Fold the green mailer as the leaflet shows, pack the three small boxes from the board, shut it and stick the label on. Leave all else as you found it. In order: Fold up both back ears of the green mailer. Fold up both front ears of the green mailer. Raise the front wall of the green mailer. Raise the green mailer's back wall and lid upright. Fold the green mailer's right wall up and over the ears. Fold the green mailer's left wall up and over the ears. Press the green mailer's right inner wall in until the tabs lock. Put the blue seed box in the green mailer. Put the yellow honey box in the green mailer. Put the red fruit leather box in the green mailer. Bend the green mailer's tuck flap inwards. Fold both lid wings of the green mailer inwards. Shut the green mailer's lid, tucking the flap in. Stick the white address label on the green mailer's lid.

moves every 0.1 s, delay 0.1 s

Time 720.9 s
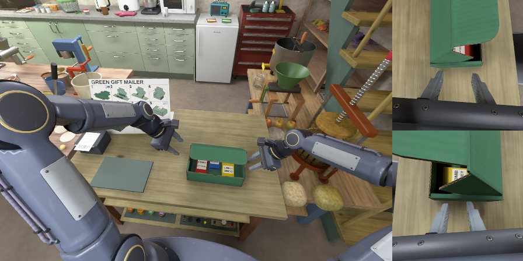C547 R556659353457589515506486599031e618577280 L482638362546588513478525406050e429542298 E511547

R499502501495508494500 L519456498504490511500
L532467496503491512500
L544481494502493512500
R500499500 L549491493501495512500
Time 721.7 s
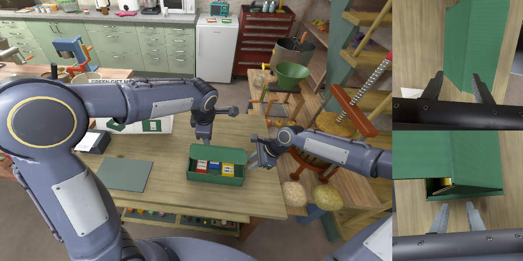C547 R556660354464592513514492599031e612572284 L512620358512596525487526404050e448536294 E511547

L530498494
L511499497500499502500
hold
hold
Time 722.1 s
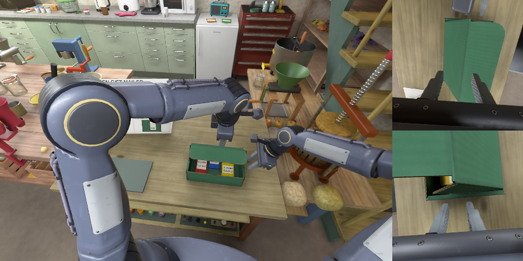C547 R556660354464592513514492599031e612572284 L523619357504597526487526404050e461537297 E511547

hold
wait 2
R498500499
hold
hold
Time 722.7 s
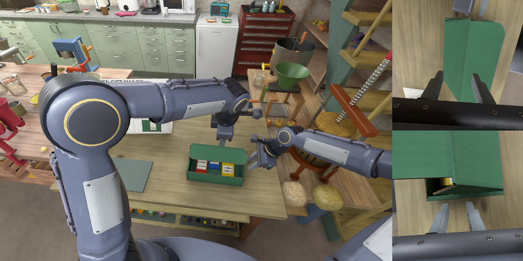C547 R555660354464592513514491599031e612572284 L523619357504597526487526404050e461537297 E511547

hold
R492502494500499500500 L498512495
R486506490 L497524491
R487509490 L497531488
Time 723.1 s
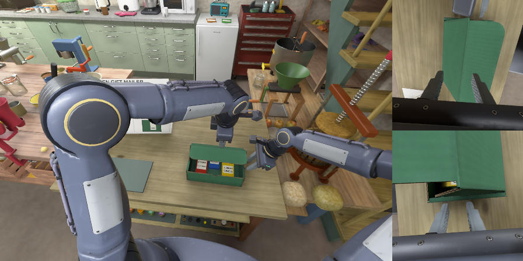C547 R553661352464592513513492599031e612572284 L522622356504597525487526404050e461537297 E511547

R493510495 L498527490
R497511498 L498518493500500501500
R498511499 L499508496
R499509499500499499500 L499511497502500500500
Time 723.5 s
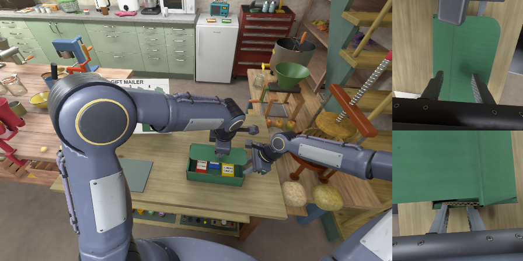C546 R551664351464592513514491599031e611573286 L522632353503597526487526404050e463538298 E511547

R500509499 L499521497505500499500
L499527498506500499500
L499526501507500499500
R500509499 L499525505508500499500
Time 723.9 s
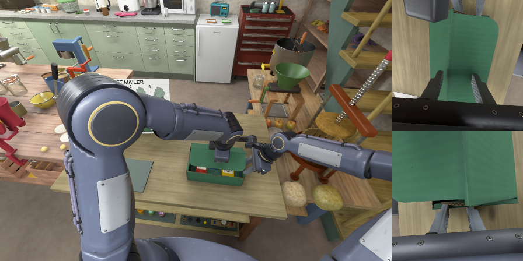C546 R551664351463592512513492599031e611573287 L522640352504595531487532406050e466539298 E511547

L500524507509500499500
L500520507507500499500
L499518506505500500500
L499517504503500500500
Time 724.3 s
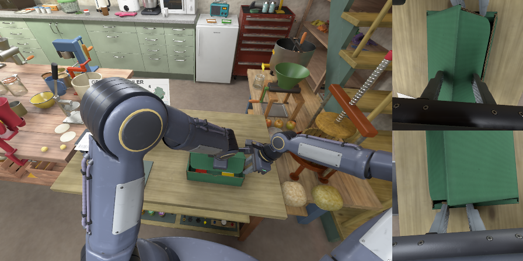C546 R551664351463592512513492599031e611574287 L522649354506591540488541410050e474540298 E511547

L499518501503500500500
L498517499503499500500
L498516497502499500509
L498509495495500501500
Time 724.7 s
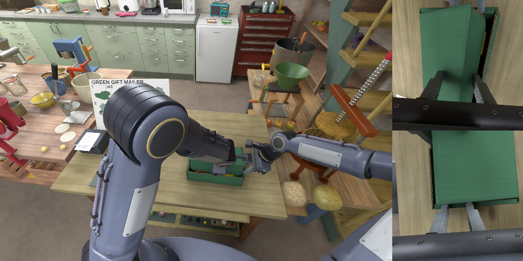C546 R551664351463592512513492599031e611574287 L522656354506590544488544411051e481542297 E511547

L498502493487500502500
L498498493481500502500
L498498492479500502500
L498500493480500502500
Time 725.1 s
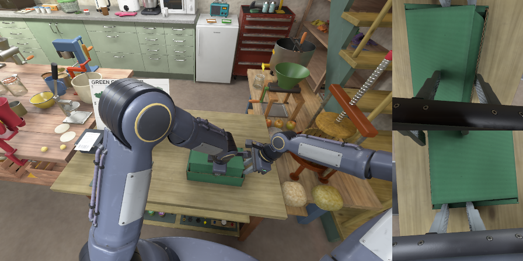C546 R551664351463592512513492599031e611574287 L522657351503596527487527405060e476544304 E511547

R501508499 L499504494481500503500
R504501499 L499509495485500502500
R508492498501501499500 L499514495490500501500
R512483497499503500500 L499514496
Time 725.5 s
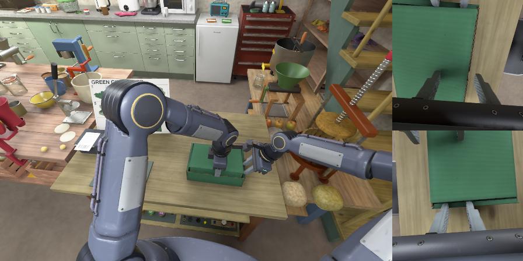C547 R552664351463592512513493599031e612573286 L521660349500600504487504401060e471549314 E511547

R514476497496506502500 L499513497497500500500
R515479497493510503500 L499510497
R514483498492512504500 L499510498
R513485498491512504500
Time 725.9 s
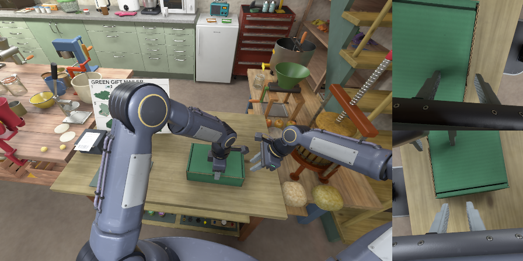C547 R558655350461592509526501597031e613569280 L521665348500600500487500401060e472553318 E511547

R511487497491511504500
R507492498494508503500
hold
hold
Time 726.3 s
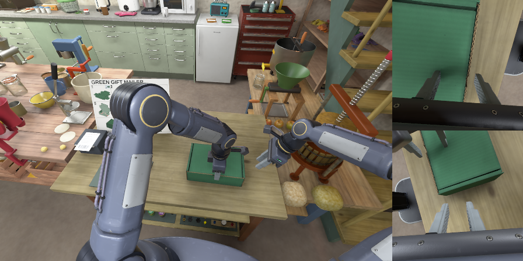C546 R562652349458591506536511593031e613569278 L521665348500600501487501401060e472553318 E511547

hold
R497498502498505499470e499501504 L490486503504500498466
R494497505495511499500 L478471508509500494500
R492496506494514500500 L464470515511500489500
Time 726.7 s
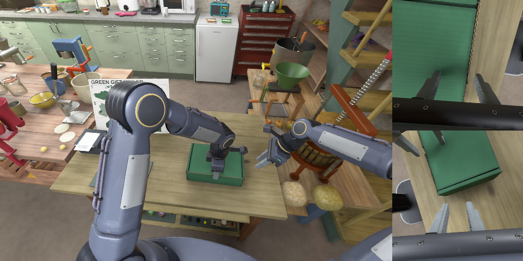C547 R561651350459591506540513591031e613569278 L519662349502600505487505401060e470551316 E511547

R492496505494514500500 L454485518508500486500
R493496506494514500500 L449494521508499485500
R493496506494514500500 L447497521510499485500
R493497505495514499500 L448500518513498487500
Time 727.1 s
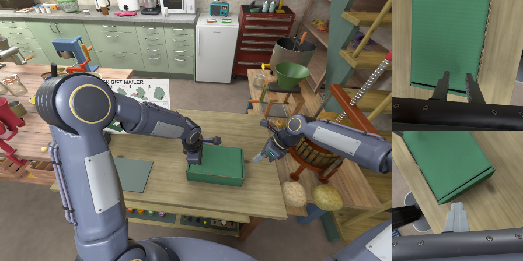C547 R559650352460591506557520579000e610567281 L501656357521596518490520403026e449544310 E511547

R493497506495515499500 L445503517515497490500
R493496506494514500500 L448506514517496493500
R494496506494514500500 L448508513519495496500
R494497505494514500500 L451508510519494498500
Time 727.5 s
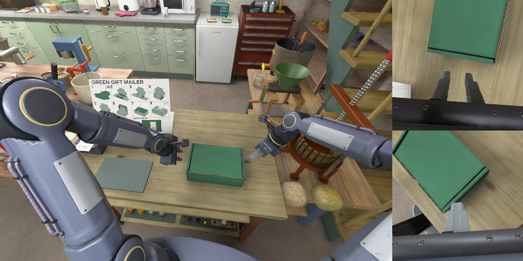C547 R556649355461592506572526564000e607565284 L479657364533586539498542409026e432544305 E511547

R493497505494514500500 L451508508519494500500e500502502
R493497505494514500500 L449507507520494501500e496507508
R493496506495514500500 L446507506520494502500
R494496506495514500500 L443506504520496502500
